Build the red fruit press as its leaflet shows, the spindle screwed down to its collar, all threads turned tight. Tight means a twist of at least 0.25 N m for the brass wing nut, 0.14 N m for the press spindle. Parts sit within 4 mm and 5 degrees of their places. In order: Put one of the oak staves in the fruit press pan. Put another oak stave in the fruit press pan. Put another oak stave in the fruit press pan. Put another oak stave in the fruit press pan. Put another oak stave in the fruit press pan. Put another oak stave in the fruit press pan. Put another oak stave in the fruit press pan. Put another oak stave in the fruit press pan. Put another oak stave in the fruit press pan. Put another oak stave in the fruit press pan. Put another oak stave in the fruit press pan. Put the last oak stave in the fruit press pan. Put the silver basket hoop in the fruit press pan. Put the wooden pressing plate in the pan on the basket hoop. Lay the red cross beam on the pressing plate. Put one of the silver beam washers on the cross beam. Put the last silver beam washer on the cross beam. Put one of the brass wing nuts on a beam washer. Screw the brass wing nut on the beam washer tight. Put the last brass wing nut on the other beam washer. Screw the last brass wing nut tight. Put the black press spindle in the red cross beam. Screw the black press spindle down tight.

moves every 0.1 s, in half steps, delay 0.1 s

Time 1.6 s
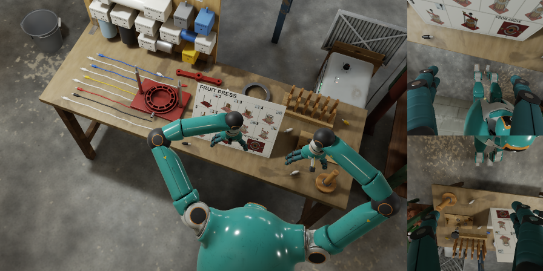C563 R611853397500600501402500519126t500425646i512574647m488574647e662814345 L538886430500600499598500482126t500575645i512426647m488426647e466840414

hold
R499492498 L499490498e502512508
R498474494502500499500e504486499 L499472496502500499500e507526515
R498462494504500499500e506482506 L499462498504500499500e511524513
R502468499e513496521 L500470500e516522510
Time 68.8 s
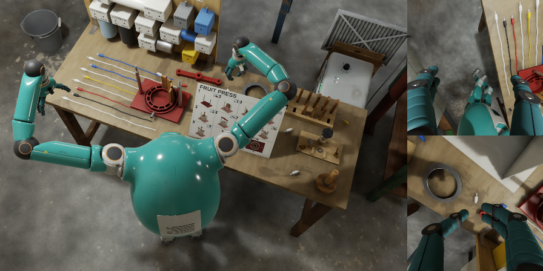C563 R554893529498600499405498469022t500480645i512519646m488519646e593831466 L348864471500600501566499575126t500575645i512426647m488426647e341839404

R606506486500528498500
R606504486500530498500
R606506486500530498500
R604504486500528498500
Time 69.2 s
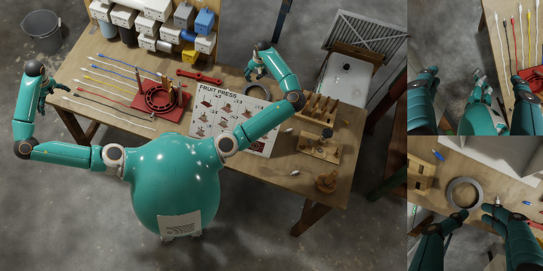C563 R577894526498600500400498491022t500480645i512519646m488519646e602835455 L348864471500600501566499575126t500575645i512426647m488426647e341838404

R604502486500528498500
R606502486500528498500
R606504484500528498500
R606506484500528498500
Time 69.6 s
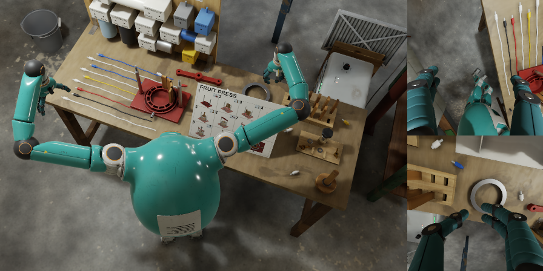C563 R600895522499600500401499513022t500480645i512519646m488519646e606839448 L348864471500600501566499575126t500575645i512426647m488426647e341838404

R606506486500528498500
R604506486500524498500
R600508486500518498500
R580512488500512498500
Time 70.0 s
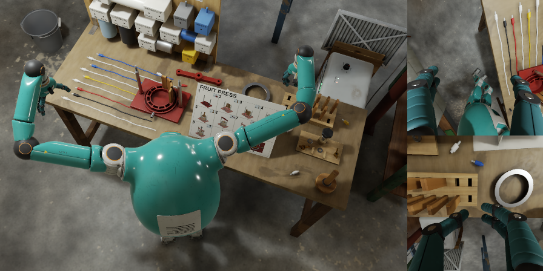C563 R627896518499600500406499534022t500480645i512519646m488519646e607841447 L348864471500600501566499575126t500575645i512426647m488426647e341838404

R552518493
R526516495
R510506498
hold
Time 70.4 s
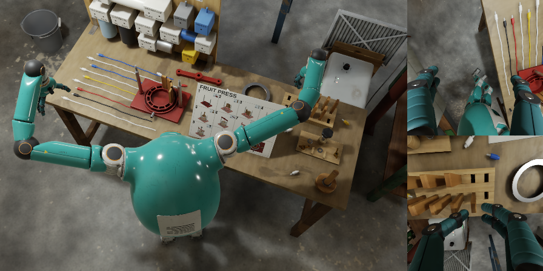C563 R637899516500600500407500537022t500480645i512519646m488519646e607841448 L348864471500600501566499575126t500575645i512426647m488426647e341838404

R500500500
hold
R500510500
R500528500
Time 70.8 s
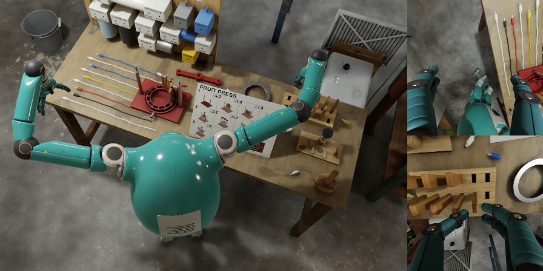C563 R637900516500600500407500537022t500480645i512519646m488519646e607842448 L348864471500600501566499575126t500575645i512426647m488426647e341838404

R500538500
R500538500
R500528500
hold
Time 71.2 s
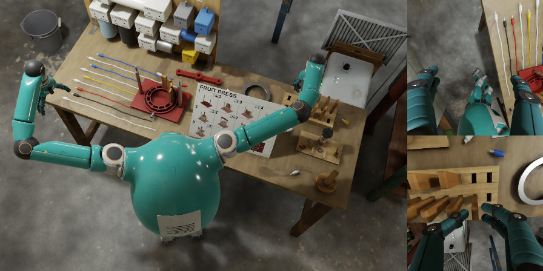C563 R637907516500600499407500537022t500480645i512519646m488519646e607842448 L348864471500600501566500575126t500575645i512426647m488426647e341838404

hold
Rt500503500i500496500m500496500
Rt500504500
Ri500496500m500496500
Rt500504500i500495500m500496500
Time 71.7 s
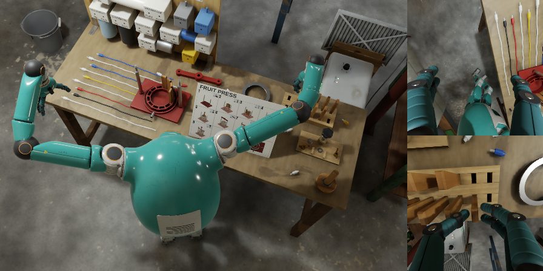C563 R637907516500600500407500537017t500483645i512516646m488516646e607843449 L348864471500600501566499575126t500575645i512426647m488426647e341838404

Rt500504500m500496500
Rt500504500i500495500m500496500
Rt500504500i500495500m500495500
Rt500501500i500499500m500499500
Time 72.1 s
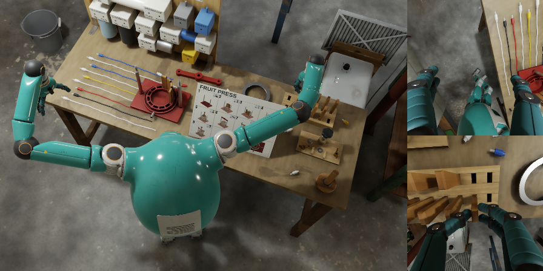C563 R637907516500600500407500537009t500486646i512512647m488512647e607843449 L348864471500600501566499575126t500575645i512426647m488426647e341838404

Rt500511495i500492496m500492496
Rt500521489i500484492m500484492
Rt500528483i500478489m500479489
Rt500527484
hold
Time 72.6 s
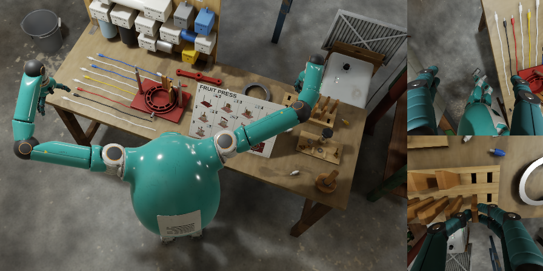C563 R637907516500600500407500537006t500488645i512511646m488511646e607843449 L348864471500600501566500575126t500575645i512426647m488426647e341838404

Rt500526485m500479490
R500500500
R500496500
R500478500
R498456500
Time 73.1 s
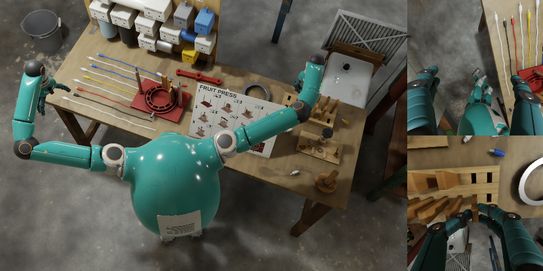C563 R637907516500600500407500537006t500488644i512511646m488511646e607843449 L348864471500600501566500575126t500575645i512426647m488426647e341838404

R490440500
R476434502
R442446507
R408464510
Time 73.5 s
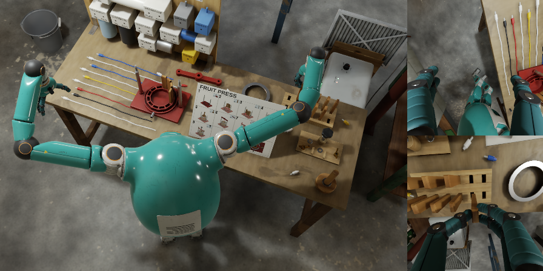C563 R630893517500600500407500537006t500488644i512511646m488511646e607841447 L348863471500600501566500575126t500575645i512426647m488426647e341838404

R394480508500494500500
R390492506500488500500
R388498506500478500500
R388502504498468500500
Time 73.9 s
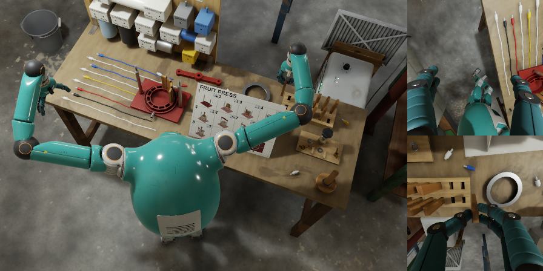C563 R606890519501600500404501529006t500488644i512511646m488511646e608840445 L348864471500600501566500575126t500575645i512426647m488426647e341838404

R388504502498464502500
R390504502500464502500
R390504502500462502500e485484526
R390506502498462502500e479480534
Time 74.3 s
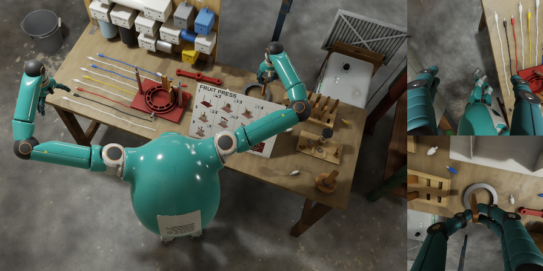C563 R582891520501600500400501501006t500488644i512511646m488511646e605838450 L348863471500600501566500575126t500575645i512426647m488426647e341838404

R390504506500462502500
R390508508500462500500
R390506510500462502500
R392510514498462502500
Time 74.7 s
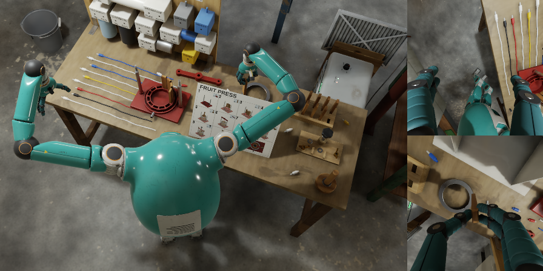C563 R557892522501600500404501472006t500488644i512511646m488511646e599834460 L348863471500600501566500575126t500575645i512426647m488426647e341839404

R392510520500462502500
R394510524500462500500e441484565
R395510528500462500500e431482565
R395510534500464502500
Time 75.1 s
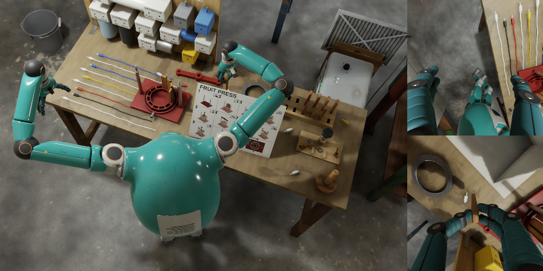C563 R534894527501600500416501445006t500488644i512511646m488511646e585831475 L348863471500600501566500575126t500575645i512426647m488426647e341838404

R397510536500464502500
R399510538500462502500
R399510540500462500500
R397510540502464500500
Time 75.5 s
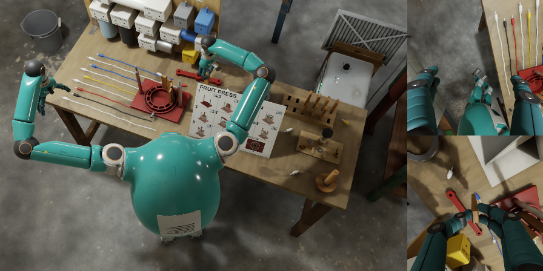C563 R514897534500600499432500426006t500488644i512511646m488511646e572831485 L348863471500600501566500575126t500575645i512426647m488426647e341839405

R397510540502464502500
R397510540500462502500e401514536
R397506538500462502500
R395502536502462500500
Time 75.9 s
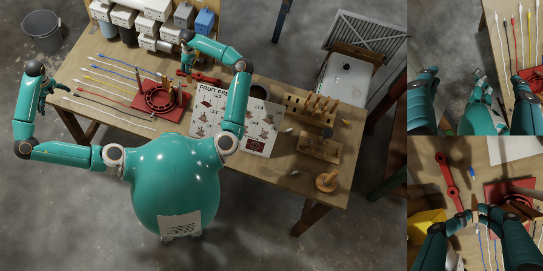C563 R491899543500600499456499410006t500488644i512511646m488511646e550834495 L348864471500600501566500575126t500575645i512426647m488426647e341839405

R395502530502464500500
R392496522502464502500
R396486504502462502500
R404476480502462500500
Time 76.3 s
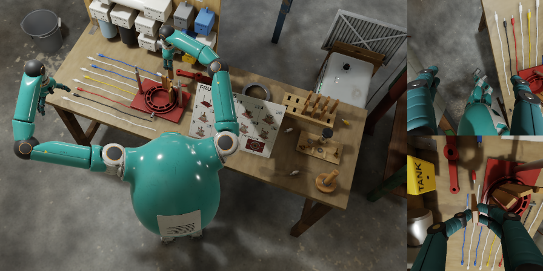C563 R464898548500600499486499401006t500488644i512511646m488511646e519841498 L348864471500600501566500575126t500575645i512426647m488426647e341839405

R425468449502464500500
R449470431502466500500
R477492442500474502500t500525486i500478489
R491514464500484502500
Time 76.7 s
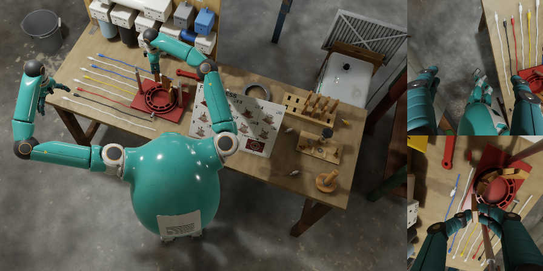C563 R452893536500600501511500401006t500488644i512511646m488511646e514837495 L348863471500600501566499575126t500575645i512426647m488426647e341839404

R500516486
R500506496498498500500
hold
hold
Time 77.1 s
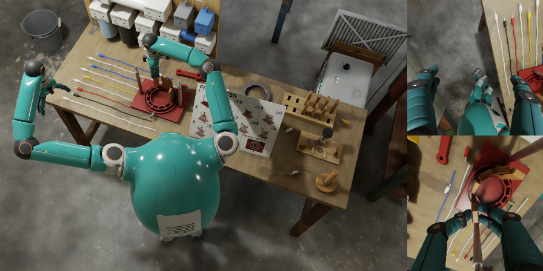C563 R452895534500600500514500401006t500488644i512511646m488511646e516837496 L348864471500600501566500575126t500575645i512426647m488426647e341839405

R506506506496502498500
R510512512494502498500
R510514510494502498500
R508512506
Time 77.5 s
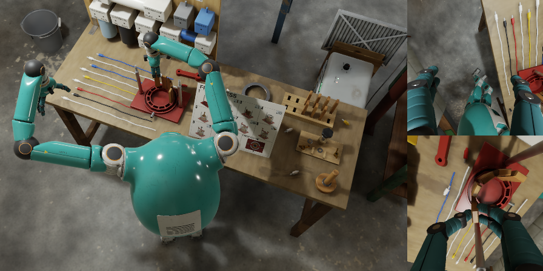C563 R454897536501600496513496401006t500488644i512511646m488511646e515839496 L348864471500600501566500575126t500575645i512426647m488426647e341839404

R504512504
R502512502
R500514500
R500514500
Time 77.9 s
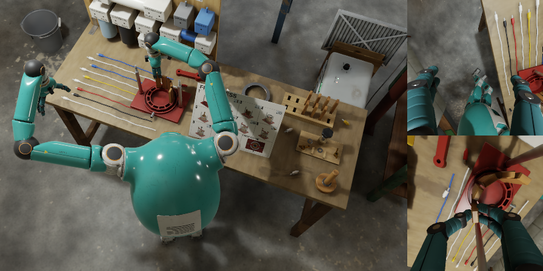C563 R454899536501600496513496401006t500488644i512511646m488511646e515841497 L348864471500600501566499575126t500575645i512426647m488426647e341839404

R500518500
R500522500
R500526500
R500524500
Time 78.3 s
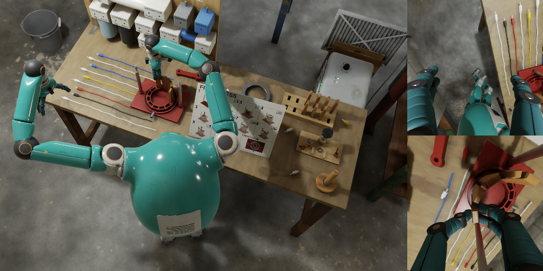C563 R454904536502600496513496401006t500488644i512511646m488511646e516843498 L348864471500600501566499575126t500575645i512426647m488426647e341839404

R500514500
hold
R500506500498500500500
hold
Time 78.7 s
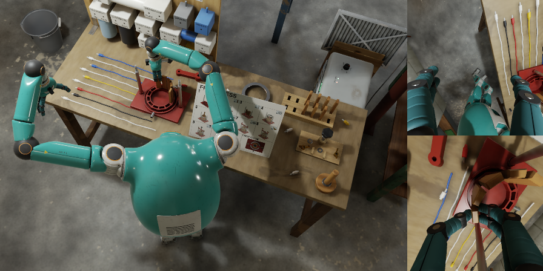C563 R454905536501600496513496401006t500488644i512511646m488511646e516844498 L348864471500600501566499575126t500575645i512426647m488426647e341839404

hold
Rt500519491i500483492m500484493
Rt500507497i500494498m500494498
Rt500499500i500501500m500501500
Rt500498500i500502500m500502500
Rt500497500i500503500m500503500
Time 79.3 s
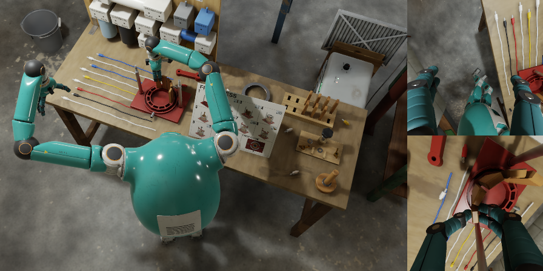C563 R454906536501600495513495401010t500486645i512513646m488513646e515844498 L348864471500600501566500575126t500575645i512426647m488426647e341839405

Rt500496500i500504500m500504500
hold
Ri500504500m500503500
Rt500498500i500503500m500503500
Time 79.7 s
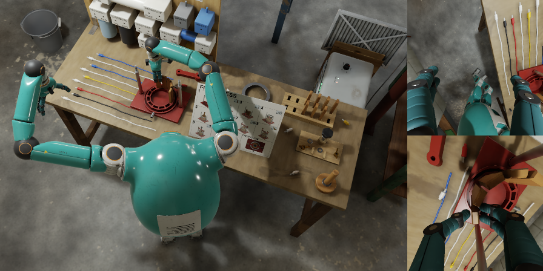C563 R454906536501600495513495401017t500483645i512516646m488516646e515844498 L348863471500600501566499575126t500575645i512426647m488426647e341839405

Rt500498501
R500496500
R500476500i500501500
R504456500500502500500
